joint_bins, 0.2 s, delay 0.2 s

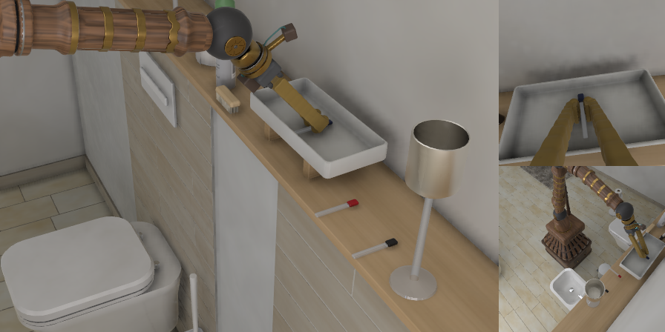R joints 3 11 91 6 38 -9, 953 -34 83, 64 3 -76, 4 -100 0, 8. Camera 218 -1172 934, 37 72 -59, 89 -45 1

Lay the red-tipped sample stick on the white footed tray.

128 128 128 128 128 128 36
